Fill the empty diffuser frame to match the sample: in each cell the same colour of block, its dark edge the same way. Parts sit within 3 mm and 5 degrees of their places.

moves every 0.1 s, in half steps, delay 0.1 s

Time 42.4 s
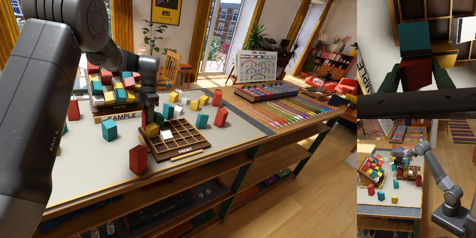C531 R475604417500600499549499413054e449508337

R499448498502500499518
R500432500
R484430496500496500500
R458442488500488500500
R428464484500478500500
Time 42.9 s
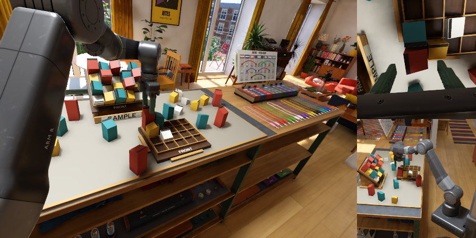C531 R474590417500600500550500414072e448503332

R406484481500472500500
R395502478500468500500
R391508477500466500500
R391510477499466502500
R393510476499466502500
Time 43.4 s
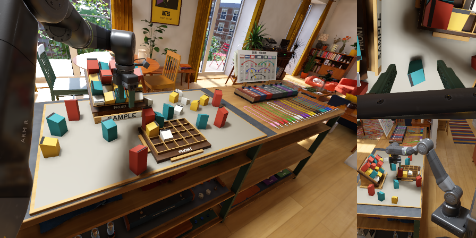C531 R450586412501600500571500430072e437497325

R393510476500466500500
R393510476500466500500
R393510476501466502500
R393510476501466502500
R393510476500466500500
